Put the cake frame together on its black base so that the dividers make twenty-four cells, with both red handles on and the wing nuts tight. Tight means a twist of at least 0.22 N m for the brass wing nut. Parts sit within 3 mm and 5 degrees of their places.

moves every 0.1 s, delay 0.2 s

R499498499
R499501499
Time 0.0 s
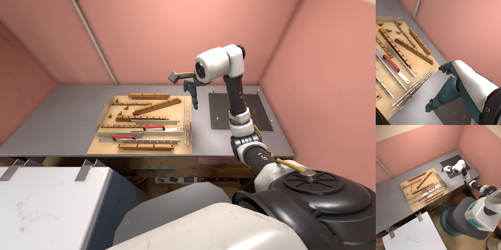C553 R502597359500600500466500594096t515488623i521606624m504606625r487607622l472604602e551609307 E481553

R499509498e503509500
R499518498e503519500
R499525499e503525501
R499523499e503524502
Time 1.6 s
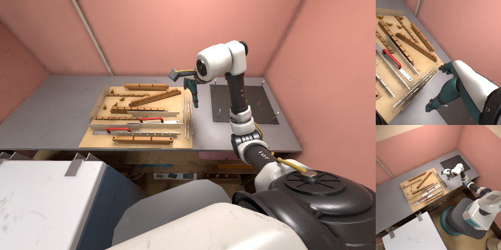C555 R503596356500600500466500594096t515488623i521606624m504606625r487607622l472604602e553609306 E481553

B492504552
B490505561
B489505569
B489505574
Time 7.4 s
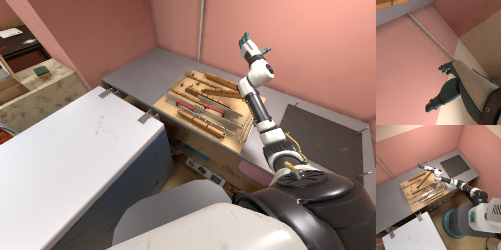C555 R581575419565495576424492565096t515488623i521606624m504606625r487607622l472604602e578608295 E481553

R502529504488515539500
R495528501488515537500
R490526499488514534500
R485523498488513532500
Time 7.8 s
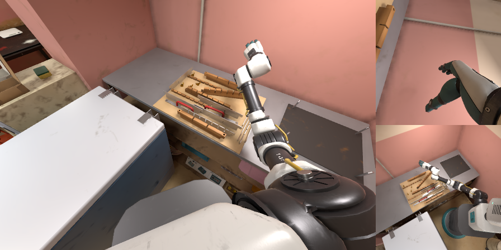C555 R587591422567549555454469583096t515488623i521606624m504606625r487607622l472604602e570605303 E481553

R482519497489512529500
R479516495489512526500
R479513494489511523500
R478510494489509521500
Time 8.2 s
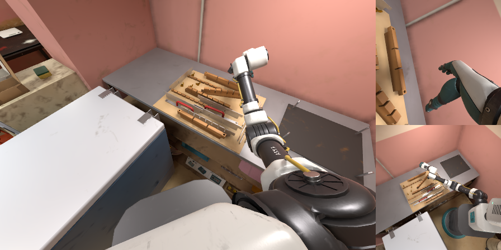C555 R581603421544583533486470594096t515488623i521606624m504606625r487607622l472604602e563601309 E481553

R479507493490508518500
R480505493491507515500
R483503494492506513500
R485501494493505511500
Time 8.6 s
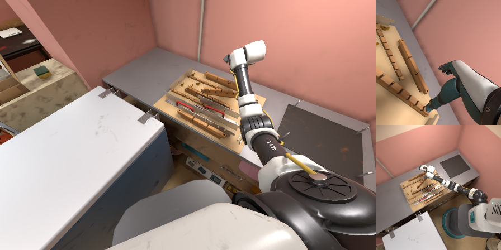C555 R571609418520597514506484599096t515488623i521606624m504606625r487607622l472604602e558598314 E481553

R487500495495504509500
R489499495496504507500
R492499496497503504500
R495499497498501502500
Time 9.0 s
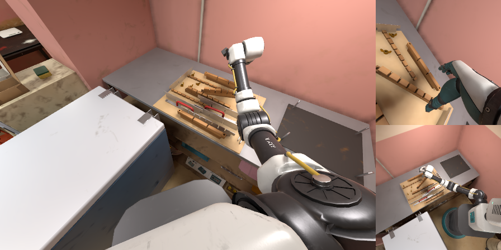C555 R565611416504600503516496599096t515488623i521606624m504606625r487607622l472604602e555595316 E481553

hold
hold
hold
hold
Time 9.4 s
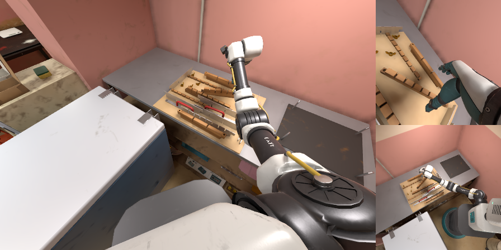C555 R562612415500600500518500598096t515488623i521606624m504606625r487607622l472604602e554594317 E481553

hold
R499496498
R499495498
hold
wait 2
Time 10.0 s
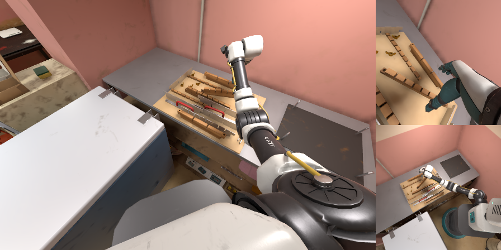C555 R562611415500600500518500598096t515488623i521606624m504606625r487607622l472604602e554594317 E481553

hold
Rr500498500
R499498498i501500500m501500500r500475500l501490505
Ri502500500m502500500r501445484l504460505
Ri502500500r502442458l507438483
Rr502464448l506450456
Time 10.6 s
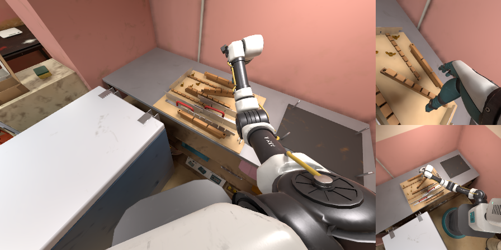C555 R562611414500600500518500598096t515488623i522605624m505606625r487589622l473597606e554594317 E481553

Rr501489464l503478457
Rl500499478
Rr500501496l500501494
R500502498t500506501i500491501m500493500r500500498l500501496
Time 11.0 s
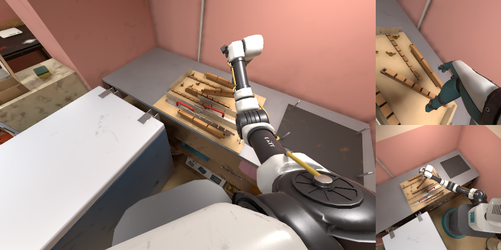C555 R562611414500600500518500598096t515488623i523606624m506606625r490540568l479538564e554594317 E481553

R500520498t500512501i500485501m500488500
R499537498t500513501i501487500m500488500
R499543498t500513500i501489500m500488500
R499534499t500513500i500488500m500488500
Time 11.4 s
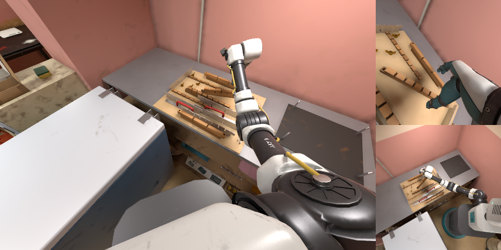C555 R563616414500600500518500598084t515497624i523593625m506597625r490540566l478539560e554595316 E481553

R499518499t500513500i500488500m500488500
Rt500512500i500488500m500488500
Rt500510500i500488500m500488500
Rt500509500i500490500m501488500
